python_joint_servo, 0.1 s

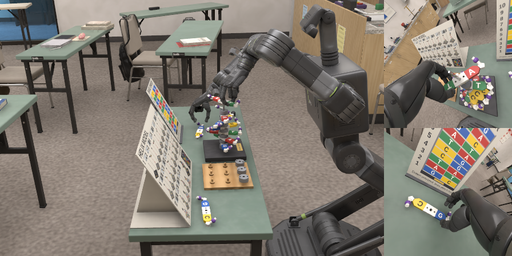R joints 117 55 -121 110 54 -58 80, 557 -274 54, 0 0 -100, 98 -18 0, 38, tips 15 20 125, 24 73 125, 7 74 126, -10 41 66, -22 39 59. L joints 140 7 -105 106 97 -95 129, 441 -2 243, 3 -3 -100, -79 -61 0, 21, tips 16 -27 124, 24 -63 125, 6 -62 124, -10 -43 56, -22 -42 51. Torso joints 174. Base. Camera 552 1537 821, 2 -91 -41, -100 -1 -3
right.servo_j([2.034, 0.955, -2.120, 1.917, 0.939, -1.006, 1.398])
right.gripper.move(0.038)
right.move_thumb(0.015, 0.020, 0.125)
right.move_index(0.024, 0.073, 0.125)
right.move_middle(0.007, 0.074, 0.126)
right.move_ring(-0.010, 0.041, 0.066)
right.move_little(-0.022, 0.039, 0.059)
left.servo_j([2.451, 0.129, -1.828, 1.847, 1.688, -1.649, 2.254])
left.gripper.move(0.021)
left.move_thumb(0.016, -0.027, 0.124)
left.move_index(0.024, -0.063, 0.125)
left.move_middle(0.006, -0.062, 0.124)
left.move_ring(-0.010, -0.043, 0.056)
left.move_little(-0.022, -0.042, 0.051)
torso.move(0.174)
base.move(0.000, 0.000, 0.000)

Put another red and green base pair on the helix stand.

right.servo_j([2.034, 0.955, -2.120, 1.918, 0.938, -1.006, 1.399])
right.gripper.move(0.039)
right.move_index(0.024, 0.074, 0.125)
right.move_little(-0.021, 0.039, 0.059)
left.servo_j([2.419, 0.121, -1.850, 1.876, 1.656, -1.629, 2.297])
left.gripper.move(0.006)
left.move_thumb(0.018, -0.047, 0.118)
left.move_index(0.022, -0.053, 0.122)
left.move_middle(0.005, -0.053, 0.121)
left.move_ring(-0.010, -0.043, 0.055)
